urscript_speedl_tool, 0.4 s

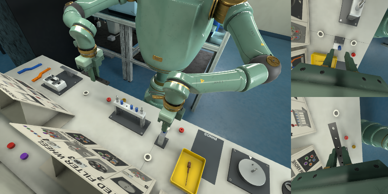R -209 449 537, 1 100 0, 49 -1 87, 17. L 110 502 326, 0 100 -1, 50 1 86, 34. Base. Camera 642, 4 73 69, 100 -5 0

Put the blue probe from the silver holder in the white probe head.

speedl(in_tool([0.000, 0.000, 0.000, 0.00, 0.00, 0.00]), a=5) # right
rq_move(255) # right
speedl(in_tool([0.004, 0.001, 0.001, 0.00, 0.00, -0.05]), a=5) # left
rq_move(174) # left
set_base([0.000, 0.000, 0.000])
